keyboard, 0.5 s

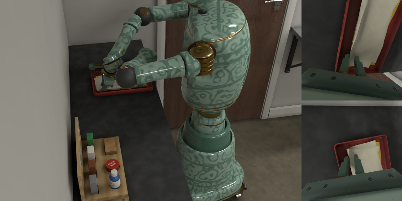R -234 1173 1576, -31 91 28, -17 -35 92, 16. L -51 1174 1608, -18 94 30, -17 -33 93, 16. Base. Camera 2047, 0 63 78, 100 0 0

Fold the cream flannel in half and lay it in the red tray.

R> d3 r30 s19 z5 L> d3 r30 s19 z5
